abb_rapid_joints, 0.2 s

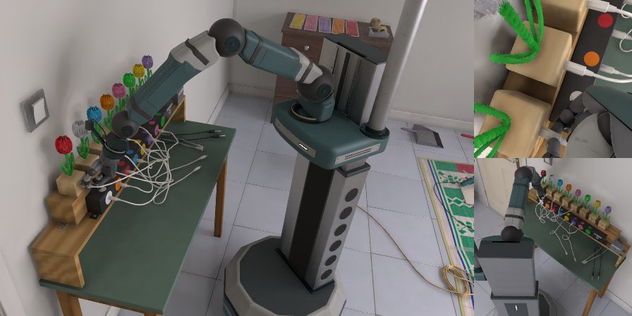R joints 9 56 79 20 144, 765 -104 246, 83 23 -51, -39 -41 -82, 0, tips 17 39 103, 19 58 109, 7 45 63. Torso joints 730. Base. Camera 877 856 1040, -44 -68 -59, -86 50 7
MoveAbsJ [9.0,55.5,78.9,20.2,143.8], vmax, fine, tool0;
g_MoveTo 0.0;
Set_thumb [16.7,38.9,103.2];
Set_index [18.5,57.8,109.1];
Set_middle [6.7,44.6,62.6];
Set_torso [730.2];
Set_base [0.0,0.0,0.0];

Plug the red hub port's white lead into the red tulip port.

MoveAbsJ [8.8,55.5,78.6,20.3,143.6], vmax, fine, tool0;
g_MoveTo 0.3;
Set_thumb [16.7,35.4,103.8];
Set_index [18.5,59.5,108.7];
Set_middle [6.7,44.6,62.5];
Set_base [-0.1,0.0,0.0];
